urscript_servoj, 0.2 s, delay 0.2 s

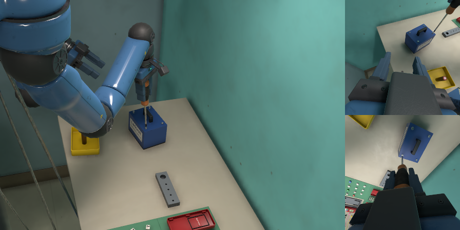R joints -50 27 88 -4 -113 -83, 421 169 248, 9 -1 -100, 75 66 6, 30. L joints 76 -12 113 58 -107 -94, 313 403 211, 74 -37 -56, -51 -86 -10, 55. Torso joints 808. Base. Camera 65 -897 1076, 31 71 -63, 94 -34 9
servoj([-0.8748, 0.4790, 1.5378, -0.0751, -1.9655, -1.4521]) # right
rq_move(173) # right
servoj([1.3251, -0.2101, 1.9786, 1.0070, -1.8628, -1.6474]) # left
rq_move(107) # left
set_torso([0.808])
set_base([0.000, 0.000, 0.0000])

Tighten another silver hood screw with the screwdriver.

servoj([-0.8754, 0.4670, 1.5286, -0.0733, -1.9329, -1.9423]) # right
rq_move(254) # right
